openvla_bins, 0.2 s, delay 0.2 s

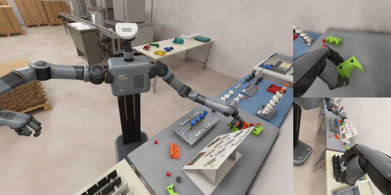R -498 150 586, -1 80 61, 100 -5 9, 33, tips 17 22 124, 26 71 125, 6 71 124, -13 40 67. L 694 243 1082, -15 89 43, -98 -7 -18, 39, tips 16 -19 123, 26 -74 125, 6 -75 125, -13 -41 59. Base. Camera 898, 2 -79 -61

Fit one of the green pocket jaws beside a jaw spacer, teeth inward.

128 128 128 128 128 128 86 128 128 128 128 128 128 128 128 128 128 128 128 128 123 124 128 128 128 64 128 128 128 128 128 128 128 128 128 128 128 128 128 128 128
